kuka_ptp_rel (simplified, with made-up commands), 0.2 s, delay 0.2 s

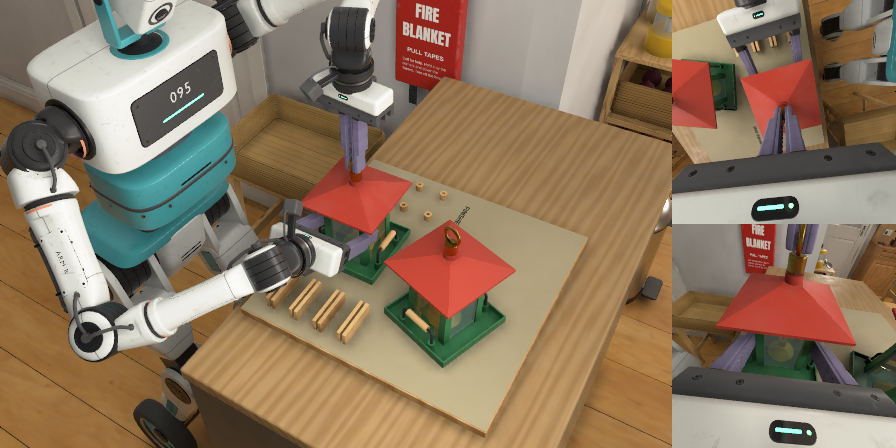R joints 42 22 -42 97 -88 68 -48, 444 78 957, -7 90 -44, 100 8 0, 89. L joints 121 28 -99 93 -63 95 -28, 442 108 1088, 0 0 -100, -100 3 0, 5. Torso joints 347. Base. Camera 1001 -635 1878, -45 54 -71, 80 60 -5

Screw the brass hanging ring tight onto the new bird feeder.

R: GRIP(78.7)
L: PTP_REL {A1 -2.30, A2 0.20, A3 3.07, A4 0.00, A5 -1.77, A6 1.88, A7 -20.01}
L: GRIP(0.1)
